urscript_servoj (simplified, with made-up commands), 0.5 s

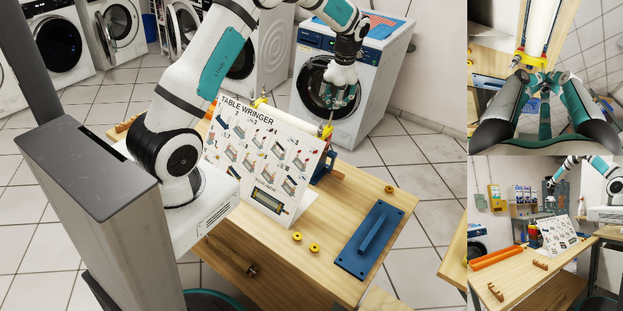R joints 7 36 86 3 55 27, 673 -68 292, 5 3 -100, 81 -59 2, 13, tips 0 -14 147, 13 -4 147, 8 11 147, -9 12 148, -14 -5 146. Torso joints 817. Base. Camera -221 -429 879, 56 50 -67, 66 -75 -1
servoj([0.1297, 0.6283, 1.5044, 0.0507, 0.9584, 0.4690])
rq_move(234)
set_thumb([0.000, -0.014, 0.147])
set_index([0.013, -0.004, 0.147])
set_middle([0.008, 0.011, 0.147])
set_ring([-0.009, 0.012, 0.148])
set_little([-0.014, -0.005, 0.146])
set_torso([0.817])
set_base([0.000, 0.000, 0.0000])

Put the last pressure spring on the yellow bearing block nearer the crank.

servoj([0.1326, 0.6379, 1.5089, 0.0515, 0.9444, 0.4655])
rq_move(255)
set_thumb([0.000, -0.003, 0.140])
set_index([-0.002, 0.003, 0.137])
set_middle([0.000, -0.002, 0.138])
set_ring([0.003, -0.003, 0.137])
set_little([0.001, 0.000, 0.138])
set_base([0.000, 0.000, -0.0002])
